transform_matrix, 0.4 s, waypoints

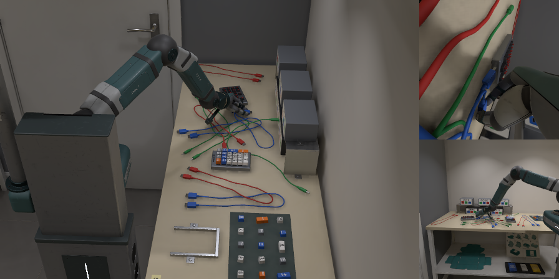R 602 -479 13, 10 -80 -59, 99 13 -1, 6, tips 16 33 124, 15 62 125, 7 44 64. Base. Camera -1155 -405 1184, 80 3 -60, 4 -100 0
matrix: -0.082 0.991 0.101 0.602 0.588 0.130 -0.798 -0.479 -0.804 -0.005 -0.594 0.013; gripper: 0.006; thumb: 0.016 0.033 0.124; index: 0.015 0.062 0.125; middle: 0.007 0.044 0.064
base: 0.000 0.000 0.000

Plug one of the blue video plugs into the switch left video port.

matrix: -0.081 0.992 0.100 0.602 0.588 0.129 -0.798 -0.479 -0.805 -0.006 -0.594 0.039; gripper: 0.000; thumb: 0.017 0.044 0.121; index: 0.017 0.050 0.121; middle: 0.007 0.045 0.062
